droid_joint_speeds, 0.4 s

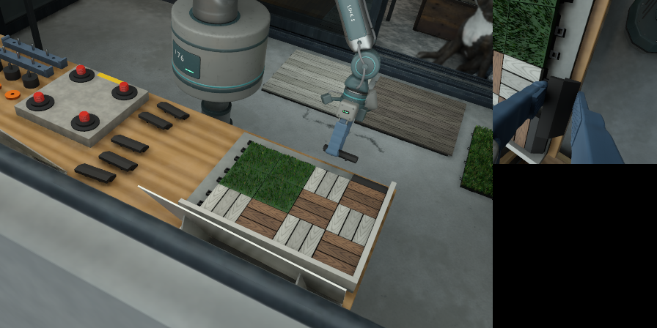R joints -89 53 92 -33 34 7, 117 626 55, 31 9 -95, -90 -31 -32, 42. Torso joints 282. Base. Camera 1064 1111 919, -55 -48 -68, -71 70 8

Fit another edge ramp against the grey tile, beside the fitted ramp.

[0.00, 0.01, -0.01, 0.00, 0.00, 0.00, 0.65, 0.000, 0.000, 0.000, 0.000]
